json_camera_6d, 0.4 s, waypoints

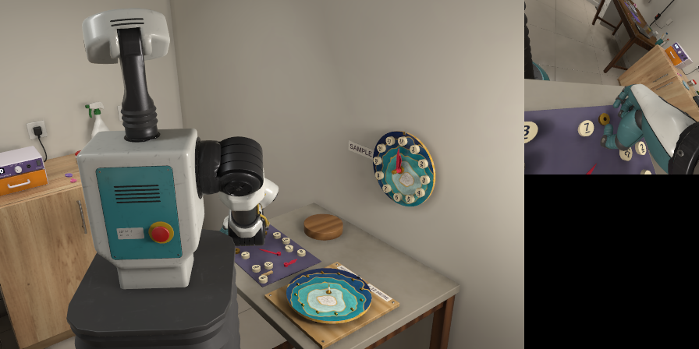R -89 238 1679, 3 91 41, -100 1 6, 22, tips 17 22 107, 17 73 107, 6 44 74, -10 40 66, -22 39 59. Base. Camera 1729, -4 -91 -41
{"arm": {"position": [-0.089, 0.238, 1.679], "rotation": [-0.052, 0.410, -0.910, -0.998, 0.007, 0.060], "gripper": 0.022, "thumb": [0.017, 0.022, 0.107], "index": [0.017, 0.073, 0.107], "middle": [0.006, 0.044, 0.074], "ring": [-0.010, 0.040, 0.066], "little": [-0.022, 0.039, 0.059]}, "base": [0.000, 0.000, 0.000]}

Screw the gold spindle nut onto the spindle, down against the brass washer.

{"arm": {"position": [-0.086, 0.268, 1.690], "rotation": [-0.061, 0.410, -0.910, -0.998, 0.002, 0.068], "gripper": 0.023, "thumb": [0.016, 0.021, 0.107], "index": [0.017, 0.073, 0.107], "middle": [0.006, 0.044, 0.075], "ring": [-0.010, 0.040, 0.066], "little": [-0.021, 0.039, 0.059]}, "base": [0.000, 0.000, 0.000]}
